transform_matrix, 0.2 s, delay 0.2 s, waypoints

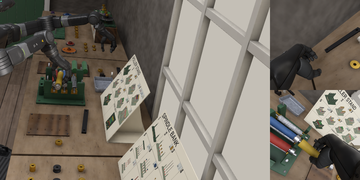R 481 -67 153, -12 -4 -99, 95 30 -12, 21, tips 17 30 124, 21 66 125, 4 65 125, -13 64 122, -27 63 109. L 621 547 110, 0 0 -100, -98 -22 0, 35, tips 15 -22 125, 21 -72 126, 4 -72 125, -13 -73 122, -28 -74 109. Base. Camera 869 -1571 918, -1 90 -45, 98 9 15
right matrix: -0.302 0.946 -0.117 0.481 0.953 0.299 -0.042 -0.067 -0.005 -0.124 -0.992 0.153; gripper: 0.021; thumb: 0.017 0.030 0.124; index: 0.021 0.066 0.125; middle: 0.004 0.065 0.125; ring: -0.013 0.064 0.122; little: -0.027 0.063 0.109
left matrix: 0.221 -0.975 -0.004 0.621 -0.975 -0.221 0.002 0.547 -0.003 0.004 -1.000 0.110; gripper: 0.035; thumb: 0.015 -0.022 0.125; index: 0.021 -0.072 0.126; middle: 0.004 -0.072 0.125; ring: -0.013 -0.073 0.122; little: -0.028 -0.074 0.109
base: 0.000 0.000 0.000

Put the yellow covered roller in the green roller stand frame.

right matrix: -0.302 0.949 -0.089 0.501 0.953 0.301 -0.033 0.036 -0.004 -0.095 -0.995 0.163; gripper: 0.005; thumb: 0.015 0.057 0.113; index: 0.020 0.050 0.120; middle: 0.004 0.056 0.122; ring: -0.012 0.058 0.120
left matrix: 0.218 -0.976 -0.013 0.621 -0.976 -0.218 -0.003 0.547 0.000 0.013 -1.000 0.110; gripper: 0.036; thumb: 0.015 -0.021 0.124; middle: 0.004 -0.071 0.125; ring: -0.013 -0.073 0.121
